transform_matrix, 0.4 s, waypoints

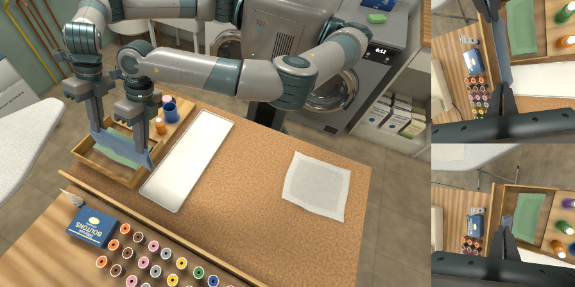R 728 -299 1014, 33 3 -94, -94 -8 -33, 5. L 713 -135 1014, 32 3 -95, -94 -8 -32, 5. Base. Camera 920 237 1585, -49 -29 -82, -53 85 2
right matrix: 0.088 -0.939 0.333 0.728 -0.996 -0.083 0.030 -0.299 -0.001 -0.335 -0.942 1.014; gripper: 0.005
left matrix: 0.086 -0.942 0.324 0.713 -0.996 -0.080 0.031 -0.135 -0.003 -0.325 -0.946 1.014; gripper: 0.005
base: 0.000 0.000 0.000

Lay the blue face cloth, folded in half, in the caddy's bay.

right matrix: 0.088 -0.934 0.347 0.742 -0.996 -0.083 0.027 -0.383 0.004 -0.348 -0.937 1.005
left matrix: 0.085 -0.934 0.346 0.727 -0.996 -0.080 0.027 -0.218 0.002 -0.347 -0.938 1.006; gripper: 0.006
